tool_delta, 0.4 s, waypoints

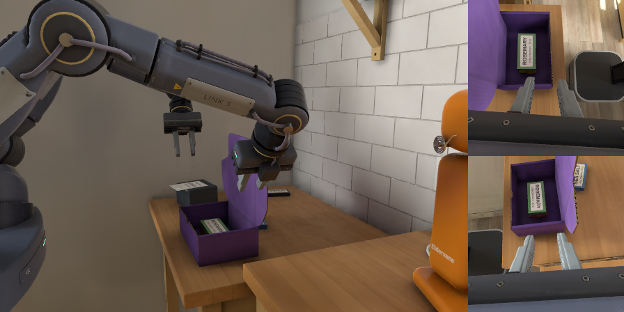R 33 191 697, -21 73 65, 95 0 31, 32. L -142 172 985, 13 81 -56, -97 0 -23, 32. Base. Camera 403, 0 19 98, 100 1 0

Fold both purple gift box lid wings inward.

R501550506501500498500 L459419474505500493500 B500500500
